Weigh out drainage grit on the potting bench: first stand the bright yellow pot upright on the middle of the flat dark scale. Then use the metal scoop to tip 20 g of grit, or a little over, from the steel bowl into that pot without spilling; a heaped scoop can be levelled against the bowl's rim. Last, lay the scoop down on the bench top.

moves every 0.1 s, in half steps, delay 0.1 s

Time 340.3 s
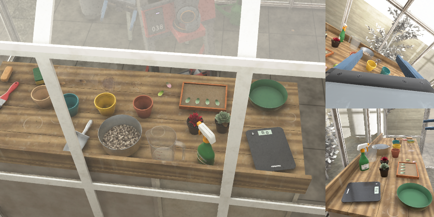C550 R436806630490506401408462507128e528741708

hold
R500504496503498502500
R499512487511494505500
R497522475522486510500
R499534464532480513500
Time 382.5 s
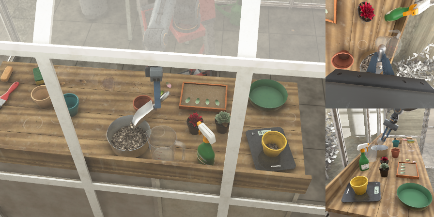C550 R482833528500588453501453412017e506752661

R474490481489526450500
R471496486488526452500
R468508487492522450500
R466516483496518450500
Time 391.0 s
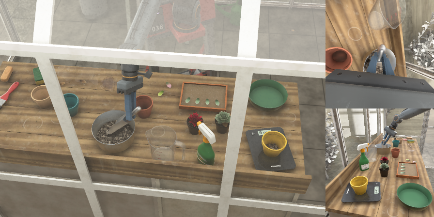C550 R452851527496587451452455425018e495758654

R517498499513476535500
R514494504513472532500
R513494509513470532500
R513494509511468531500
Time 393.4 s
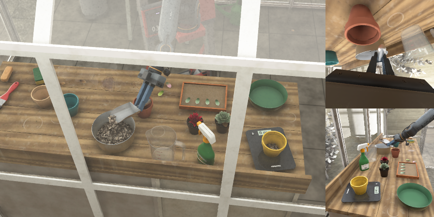C550 R457852541455558432566471431018e509747670

R501494503505500496500
R501486506508500491500
R500480504509500489500
R499480502508500491500
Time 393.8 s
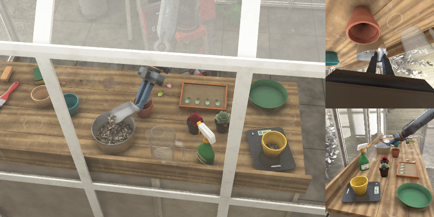C550 R458851542457562434565471430018e509747672

R500480500508500491500
R499482502508500491500
R499484502510498492500
R501484503511498490500
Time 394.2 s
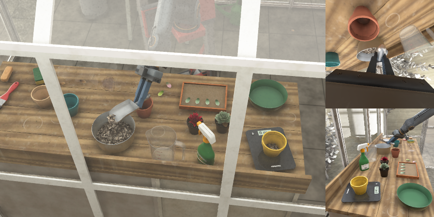C550 R458847542463570440563471428018e509746673

R498480503513500487500
R495474504516500482500
R493468503522498476500
R487464506528490475500
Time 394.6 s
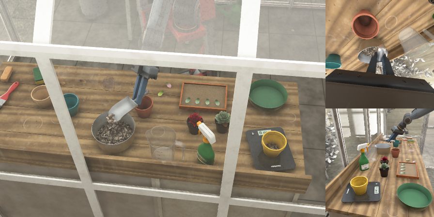C550 R457843543472581448560472425018e508746673

R479462510533482474500
R469468518533472478500
R462476523531462485500
R456482524528456490500
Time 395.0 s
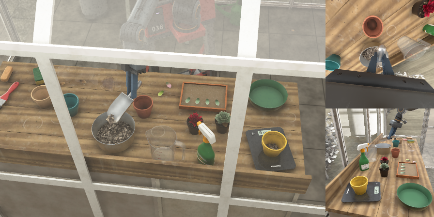C550 R454836545492593464565478428018e500750665

R454486520527454496500
R453490517528454501500
R455490511528454504500
R456492505529454507500
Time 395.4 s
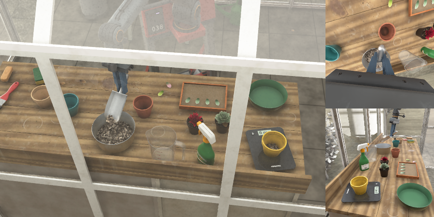C550 R444832550506599484586487450018e490759653

R461490501527454510500
R463492498525454513500
R467492496524454515500
R471492493523454520500
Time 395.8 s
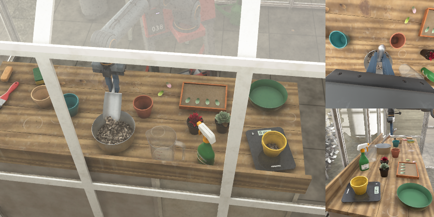C550 R436830550502600506598499481018e483774638

R475494491522454521500
R481492493518454524500
R482496491517452525500
R488494492516452527500
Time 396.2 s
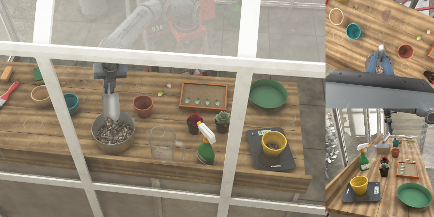C550 R430828549481596520597515521018e484784628

R490498489515454529500
R492498483518460528500
R495500475522462529500
R499506464528466530500
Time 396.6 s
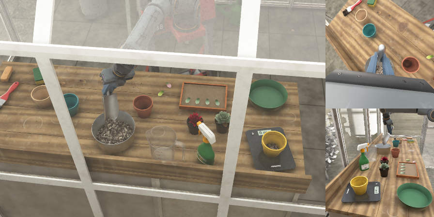C550 R427828546458588521582527550018e492779629

R504504460532470532500
R507512457531474537500
R511514464530472538500
R517520470526472538500
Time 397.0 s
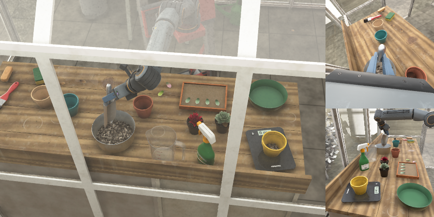C550 R428829538434570527561530573018e499787621

R520526473523474538500
R519534474522480536500
R516540475522486529500
R510536480518492521500
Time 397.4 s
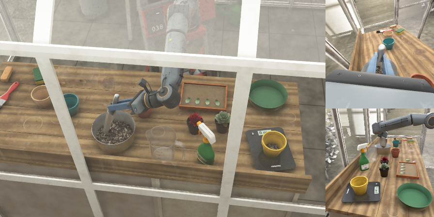C550 R432836531412541523536528589018e507789619

R509524487512496515500
R504512493
R501504498502500501500
hold
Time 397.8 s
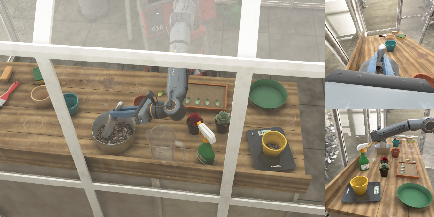C550 R433840529408531523531524592018e509796614

hold
hold
R514510500500500496500
R527520498500498488500
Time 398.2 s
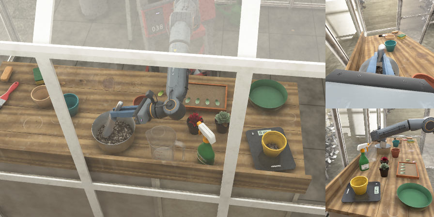C550 R433841529408532523531524592018e509796614

R530518498499496483500
R522510500498496477500
R517502499497498475500
R519500500497498475500
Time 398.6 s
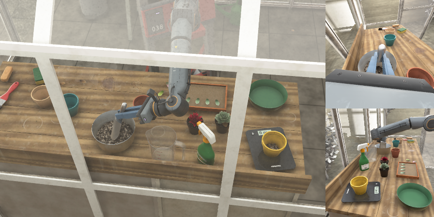C550 R439844529413544521532520593018e510793616

R530498498497496475500
R534498498496496473500
R515498503493494470500
R490498508492494464500
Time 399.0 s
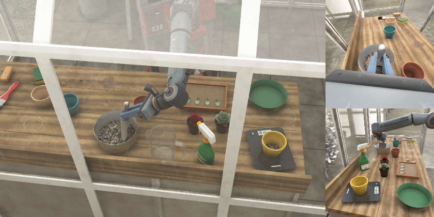C550 R444844528422560518533516593018e510788619

R472500513487494461500
R466504516484492461500
R462506523480490461500
R460512524477490462500
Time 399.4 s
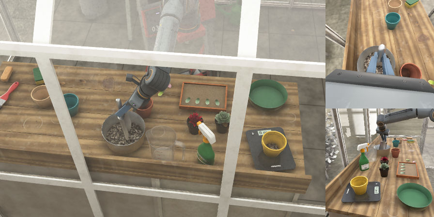C550 R439844531438578509533515593018e503778627

R459516523476488460500
R459520519477488459500
R456522512480490456500
R455522504484494454500
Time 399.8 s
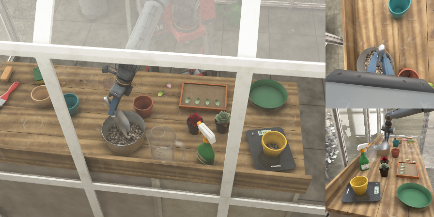C550 R430849536468594488531523592018e493768640

R460520500489502455500
R468514501493512455500
R477508502495522459500
R484502506496528462500
